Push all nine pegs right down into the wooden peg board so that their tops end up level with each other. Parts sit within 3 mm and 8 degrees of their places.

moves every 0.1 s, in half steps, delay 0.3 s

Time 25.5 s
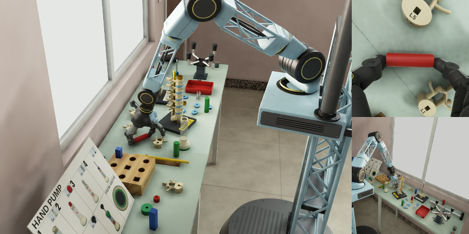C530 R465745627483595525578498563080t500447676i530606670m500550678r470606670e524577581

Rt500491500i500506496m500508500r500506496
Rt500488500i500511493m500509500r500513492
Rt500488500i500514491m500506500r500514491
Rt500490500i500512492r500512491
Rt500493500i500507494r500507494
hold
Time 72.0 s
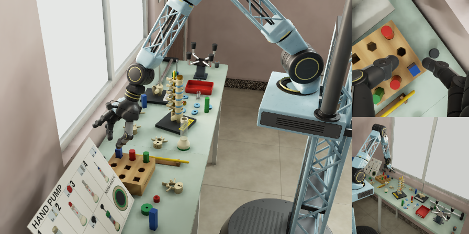C530 R446712576463590477439495579043t500466676i530614666m500532678r470615665e537556606

R518504612499506498500
R517502614500506500500i500505496e516498571
R514498611500506500500e518498564
R510496614499506498500e521498561
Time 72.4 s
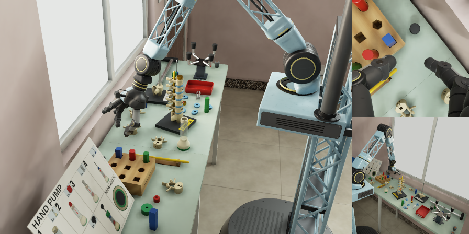C530 R450713600463591479443495582049t500463676i530621660m500535678r470624657e540553624

R507492615499506498500i500501499
R504488614502506499500i500502498
R503488612502506499500
R506494613500506500500
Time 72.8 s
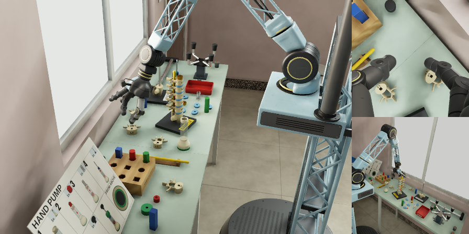C530 R453712624463591480446496584049t500463676i530623659m500535678r470625657e544553639

R508500613499506498500
R510506612499506498500
R513510609502506499500
R514514613502508499500
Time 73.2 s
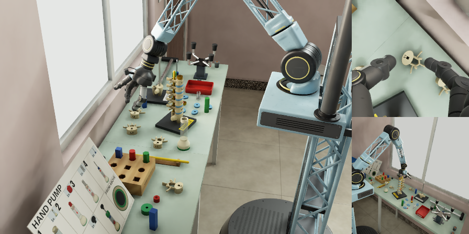C530 R454710648462591482450496586050t500463676i530623659m500535678r470625657e548553650

R518518612500508500500i500503497
R517522610500506500500
R519526609500504500500
R521528607500504500500
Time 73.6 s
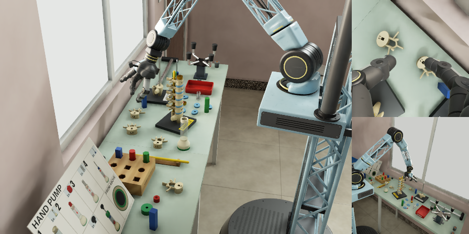C530 R457713672462591484454496589050t500463676i530623659m500535678r470625657e551556661

R519530603
R519532595500504500500
R514530571502504499500
R509526543
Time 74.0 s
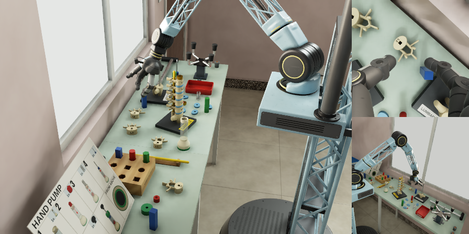C530 R462718695462591485457497590050t500463676i530622659m500535678r470625657e553563674

R504514520
hold
R500500500
hold
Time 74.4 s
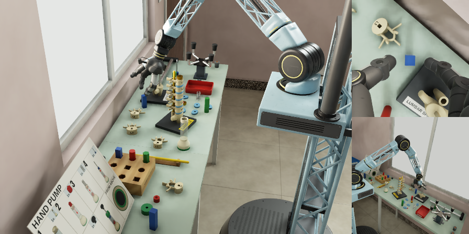C530 R464724708462591486458496591050t500463676i530622659m500535678r470625657e554569682

hold
hold
R499508498t500503500i500502498m500497500
R498520494t500507500m500493500
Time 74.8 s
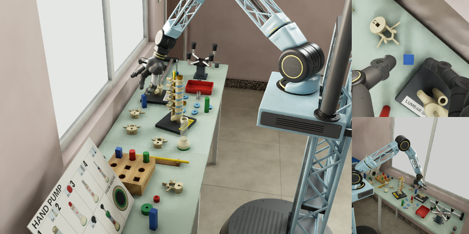C530 R464725709462591487458496591050t500463676i530622659m500535678r470625657e554570683

R496530495t500510500m500490500
R499532496t500511500m500489500
R499528498501502502500t500512500m500488500
R500522500t500505500m500497500
R500514500t500506498i500502498m500491497r500498502
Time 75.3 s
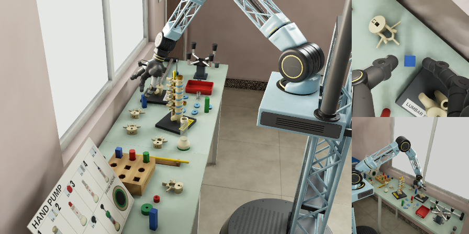C530 R464728708462591486458496591039t500468676i530621660m500530678r470625657e553572684

R500506500t500514495i500499501m500478491r500493506
R500502500t500522491i500495504m500467484r500493506
Rt500522491i500493506m500468485r500492506
Ri500492506r500492506
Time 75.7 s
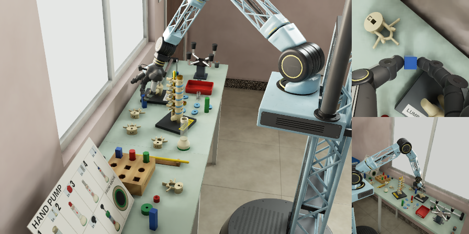C530 R464733708461591487459496591021t500477675i530621660m500521678r470624657e552576687

Ri500492506r500492506
R500498500i500493505r500492505
R499484498r500492505
R500468494i500498501r500492505
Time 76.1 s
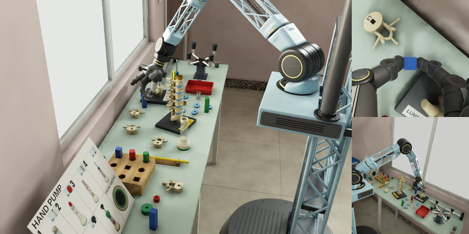C530 R464734708461591487459496591015t500479675i530614666m500518677r470615665e552576687

R499444484500496500500r500492505
R499430469499492498500i500499500r500492504
R496420447500488500500i500496502
R493424425500486500500i500495503
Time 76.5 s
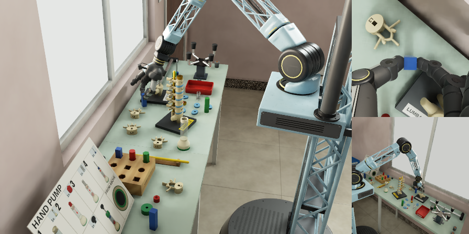C530 R464730707461591487459495591015t500479675i530608670m500518677r470606671e553573685

R492434408499484498500i500494503r500496502
R491448398499484498500e501454437
R490458394500482500500e499462444
R491466392498480501500i500496502r500499500e499470450
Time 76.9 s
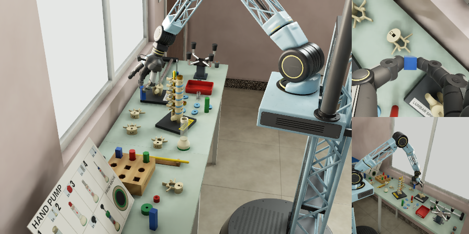C530 R463715697462591484452495588015t500479675i530604672m500518677r470598675e556562676

R491474392497480499500e496476455
R491478390499480498500e495480456
R490482388500478500500i500497501e493484456
R490484386500478500500
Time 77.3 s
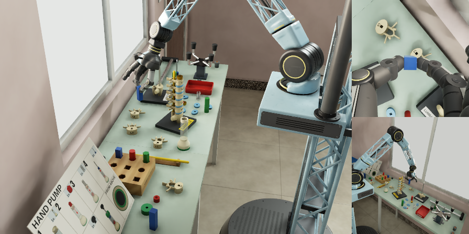C530 R461705674464591479441495581015t500479675i530600674m500518677r470594677e556553663

R490488388498478501500
R490490388498478501500
R490492388500478500500
R490492386499478498500
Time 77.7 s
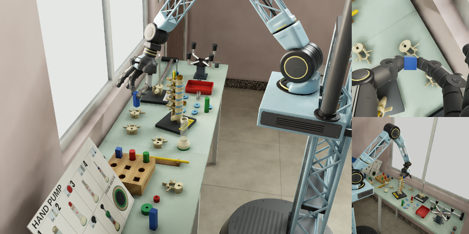C530 R459701651468591474430495571015t500479675i530595676m500518677r470595676e555549653

R490494386499478498500
R490494388498478501500
R496494386498478501500
R500496387498480501500
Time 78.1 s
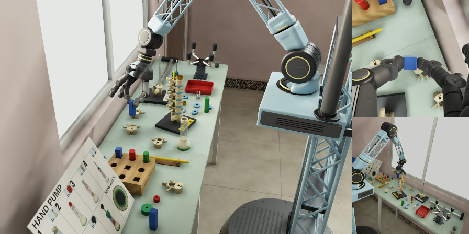C530 R457699626473591469419496559015t500479675i530595676m500518677r470595676e552548644

R504498386500482500500
R505500387500482500500
R504504386500482500500
R505508387500482500500
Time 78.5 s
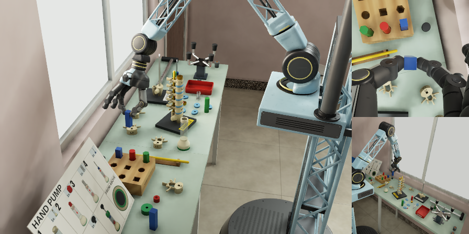C530 R456698602478591465411496545015t500479675i530595676m500518677r470595676e548548635

R504518392498484501500
R503526403498488501500
R503534434500492500500
R499532465
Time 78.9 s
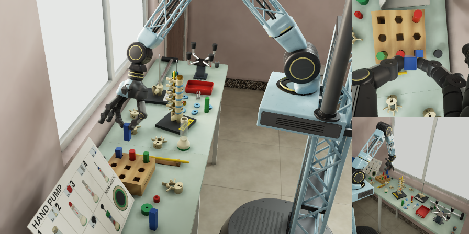C530 R457699578483591463406496533015t500479675i530595676m500518677r470595676e544550625

R500520487
R500506500499500503500
hold
R501500502
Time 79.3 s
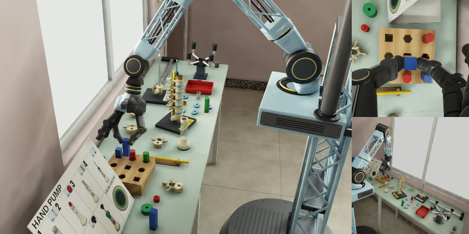C530 R457706562486591462404496527015t500479675i530595676m500518677r470595676e538555618

R500502500
R502516499
R503530501
R503544501
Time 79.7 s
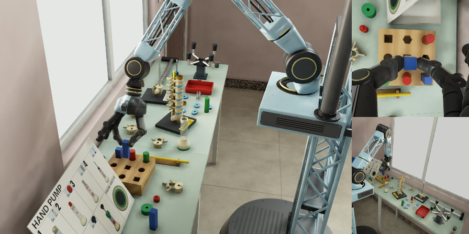C530 R457707562485591462404495527015t500479675i530595676m500518677r470595676e537555618

R501548502
R502540499
R500526500
R500518500
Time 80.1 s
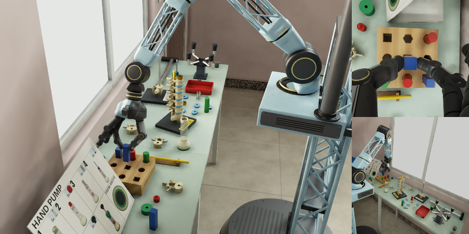C530 R457712562485591462404496527015t500479675i530595676m500518677r470595676e534559619

R500518500
R500524500
R501528502
R501532502
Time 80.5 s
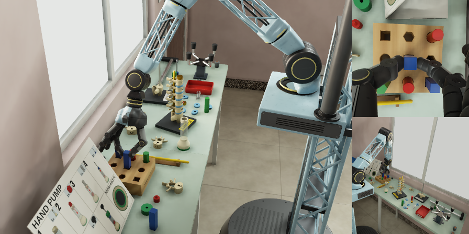C530 R458719562485591461404496527015t500479675i530595676m500518677r470595676e530563620

R500534500
R500530500
R501522502
R501512502
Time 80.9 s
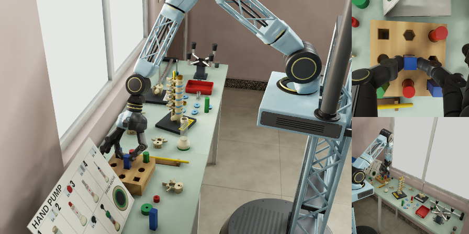C530 R458724562485591461404496527015t500479675i530595676m500518677r470595676e527567621

hold
hold
R501506502t500511496m500483494
R501500502t500500501m500499500
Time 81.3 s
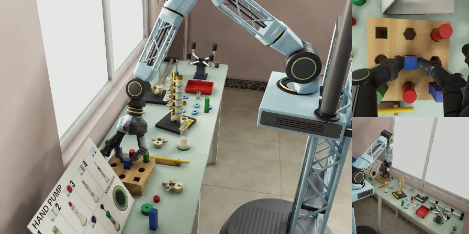C530 R458728562485591461404495527015t500479675i530595676m500518677r470595676e525569622

R501490502t500499500m500501500
R501478504
R501462510t500500499m500500499
R503450522t500499499
R505440544500496500500t500495500i500507497m500505500r500507497
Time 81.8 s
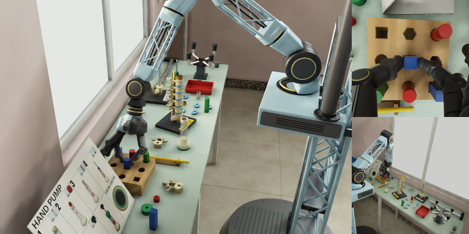C530 R458727562485591461404496527019t500478676i530595676m500520677r470595676e526568622

R508432565502492499500t500490501i500517491m500510501r500518490
R510434585501492497500t500487501i500519489m500513501r500520489
R512444593501492497500t500489501i500516489m500511501r500518488
R511454601502490499500i500513490r500514490
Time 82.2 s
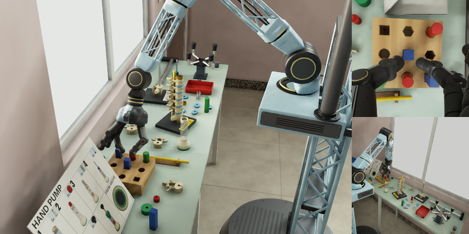C530 R458717567485591461404495526021t500477675i530596676m500520677r470596676e532561624

R511460603502488499500t500496500i500510492m500504500r500509492e538476541
R512464605501488497500i500507494m500502500r500506495e533480538
R510468606503490497500i500504497e530484541
R509470610504490499500t500499500i500502498e530488541
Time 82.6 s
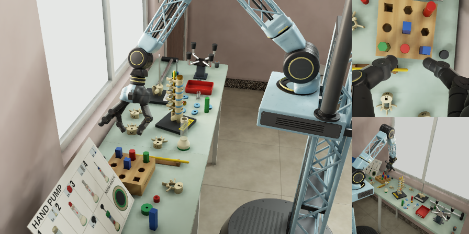C530 R460705586487592462402495520045t500465676i530617663m500533678r470618662e542553634

R511472610504488499500i500501499
R510474608504488499500
R508474606504488499500
R509474608502488499500i500503497
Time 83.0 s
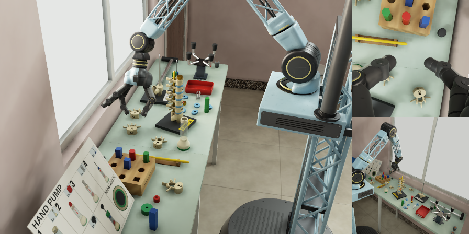C530 R463697609491592463401495512049t500463676i530625657m500535678r470624657e549549642

R509474608502488499500
R509474608504488499500i500503497
R507474609504486499500
R506474607504486499500i500503497
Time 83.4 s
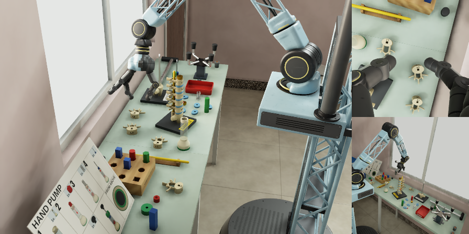C530 R465692632494593464400495503049t500463676i530620661m500535678r470624657e554548651

R507474609504488499500i500503497
R506474607504488499500i500503497
R506474599504488499500i500503497
R503484564502492499500i500503497
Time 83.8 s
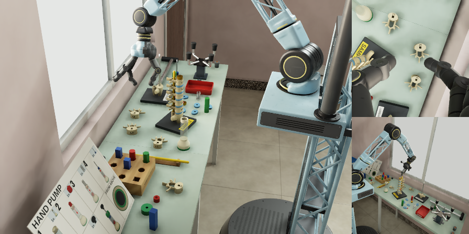C530 R467686655498594465400495493049t500463676i530619662m500535678r470624657e558549658

R501494523
Ri500505496
Ri500506495
hold
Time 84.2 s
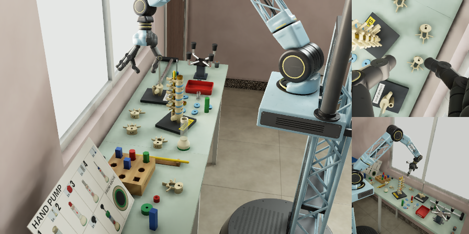C530 R468681675501594467401496485049t500463676i530616664m500535678r470624657e559552665

Ri500505496
R501494523502496499500i500505496
R504482566503492501500i500505496
R506476601503488501500i500503497
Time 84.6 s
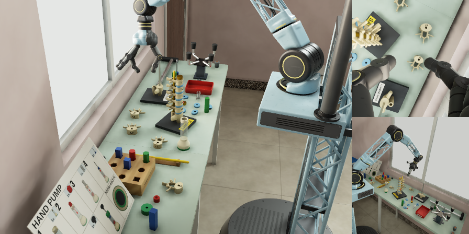C530 R468681675501594467401496485049t500463676i530619662m500535678r470624657e559552665

R508474613503486501500
R507478609502486499500
R509480608502488499500
R511484610504488501500
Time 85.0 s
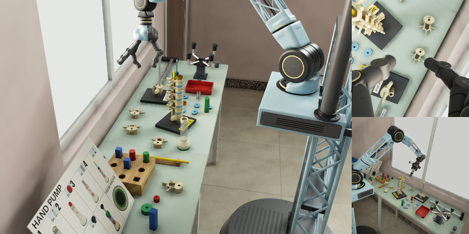C530 R469678687502595469402495479049t500463676i530623658m500535678r470624657e560554669

R514486611504486501500
R515492608504486501500
R517502610504488501500
R521510609503488501500
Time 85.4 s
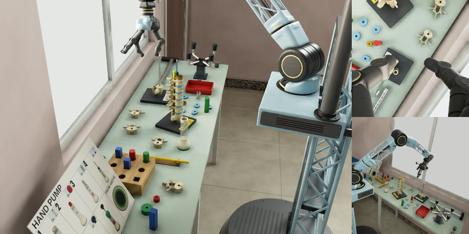C530 R471674711505595471405495470049t500463676i530624657m500535678r470624657e560560678

R527516607503488501500
R530526604504488501500
R535536598504488501500
R537546591503488501500
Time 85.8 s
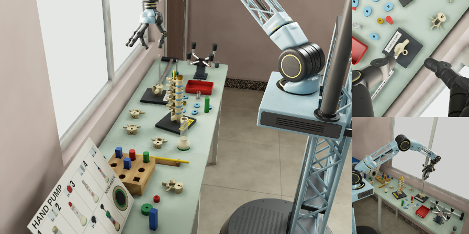C530 R475674734507596473408495460049t500463676i530624657m500535678r470624657e559569688

R541554590504488501500
R541560586504488501500
R541564579504488501500
R542570573503490501500
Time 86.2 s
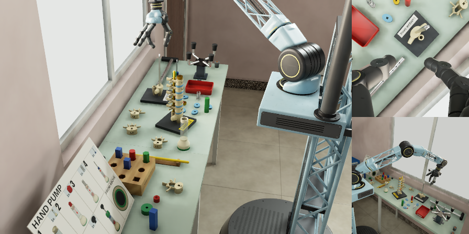C530 R482681755508597475412495452049t500463676i530624657m500535678r470624657e560581698

R542576569503490501500
R542582562503490503500
R539588557505490503500
R536592548504492501500
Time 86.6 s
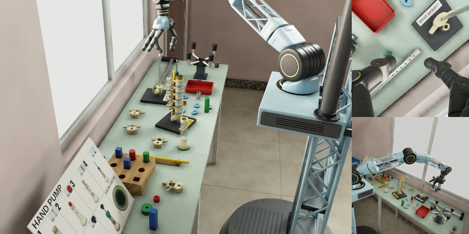C530 R491694772510597477417495445049t500463676i530624657m500535678r470624657e561594707

R528594537503492501500
R520582525503494501500
R511560515
R503536503r500501499
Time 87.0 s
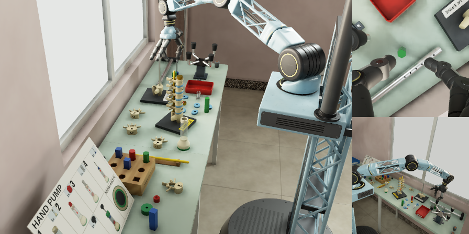C530 R500713785510597480421495439049t500463676i530624657m500535678r470624657e563608714

hold
R500502500
hold
hold
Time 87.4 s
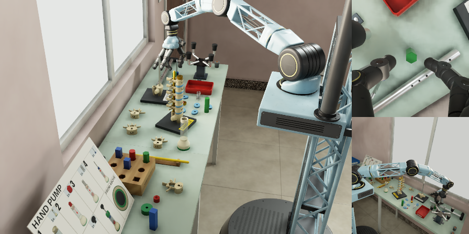C530 R503727788510598481423495437049t500463676i530624657m500535678r470624657e563617717

R499508498500498500500t500503500m500497500
R496518495t500507500m500494500
R496528495t500510500m500490500
R497532499t500511500m500489500
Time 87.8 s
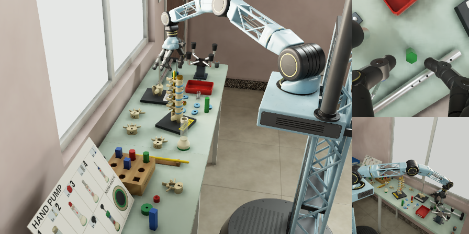C530 R503727788510598481423496437049t500463676i530624657m500535678r470625657e563617717

R500528500t500512500m500489500
R500522500t500502500m500497500r500499501
R500514500t500509497i500496504m500486495r500495504
R500508500t500501500i500501500m500498500r500499500
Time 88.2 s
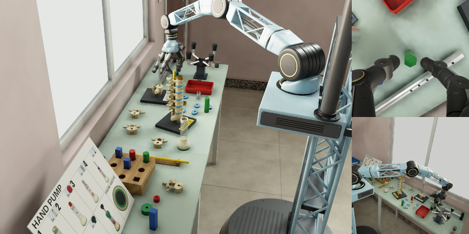C530 R502732787510598481423496436032t500471676i530624657m500526678r470625656e562620717

Rt500499500m500501500r500501499
Rt500508498i500499501m500489497r500499501
Rt500517494i500495504m500474489r500495504
Rt500523491i500491507m500467484r500493506
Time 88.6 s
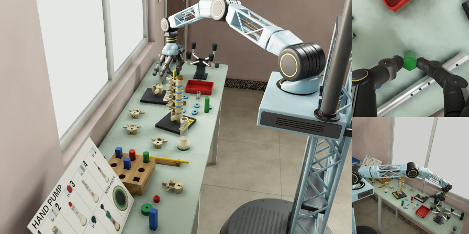C530 R502736788510598481423496436019t500477675i530623658m500519677r470622659e562622717

R500496500i500492507r500492506
R499484498t500522490i500492506m500468484r500492506
R499468498t500521491i500492506r500492506
R496446495500502500500i500492505m500469485r500492505
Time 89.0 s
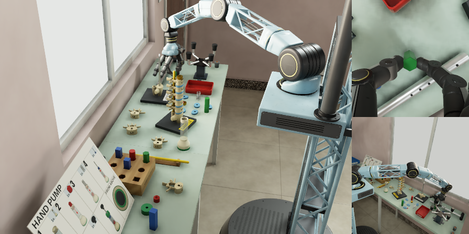C530 R502736788510598481423496436017t500478675i530619662m500518677r470619661e562622717

R493430492500504500500i500492505r500492505
R489410485500508500500i500494504r500492505
R486396475500510500500i500494504r500492505
R479392467500512500500i500496502r500492504
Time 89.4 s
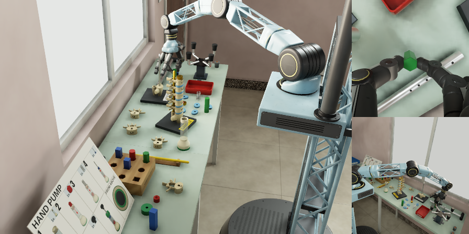C530 R502730787510598481423496437016t500479675i530609669m500518677r470610668e562618716

R475396460498512501500i500499500r500494503
R471402453497514499500r500495502
R469404447497514499500i500498501r500496502
R467408441500514500500
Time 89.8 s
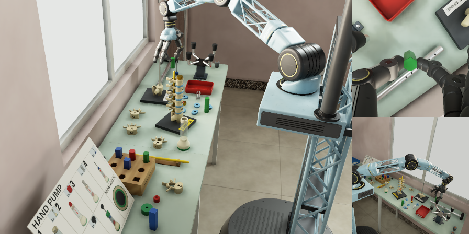C530 R499709783508598481419496442016t500479675i530602674m500518677r470600674e564602712

R466412437500516500500i500496502
R464418432498516501500
R463422428497516499500
R465428421497516499500i500498501
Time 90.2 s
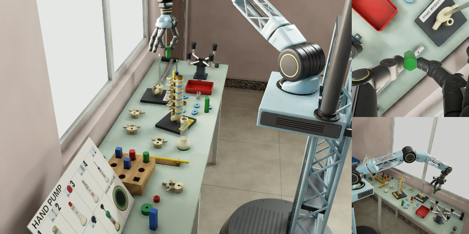C530 R492689772506598480413496451016t500479675i530601674m500518677r470595676e564587704

R464432417500516500500
R464440413500516500500
R465446406498518501500
R467456401498518501500
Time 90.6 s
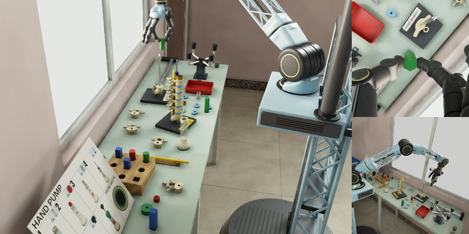C530 R484672756504598479408496462016t500479675i530598675m500518677r470594677e563573694

R470464396498518501500
R473474393498518501500
R475484393498518501500
R481494391500518500500
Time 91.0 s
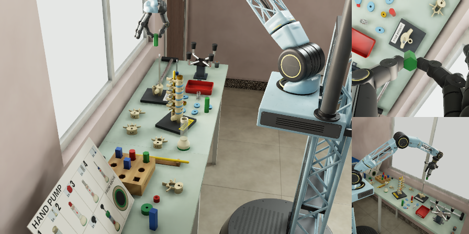C530 R477661737501598479404496474016t500479675i530597676m500518677r470594677e564561682

R485502390500518500500
R486510389498518501500
R488516388498518501500
R491520390498518501500
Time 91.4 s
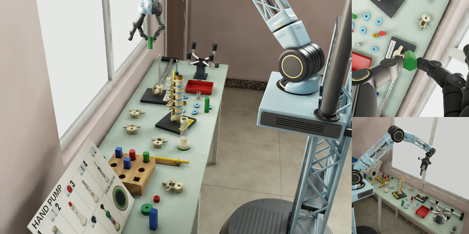C530 R471657714498598479401496487016t500479675i530597676m500518677r470594677e565551670

R493520397500518500500
R495514437500512500500
R497506478
R501500502
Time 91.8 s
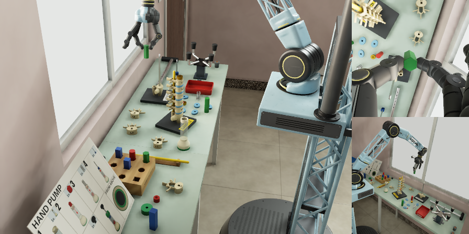C530 R468660690495598479400495501016t500479675i530597676m500518677r470594677e567544658

hold
hold
hold
R497514457500508500500
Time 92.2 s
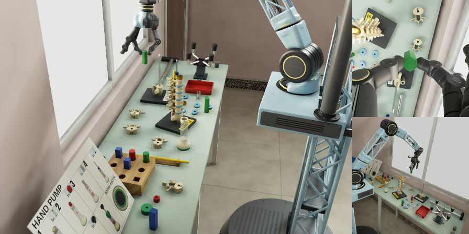C530 R468662682494598480400496506016t500479675i530597676m500518677r470594677e567542654

R495526411500516500500
R495530384500518500500
R497532388500518500500
R496534394500518500500
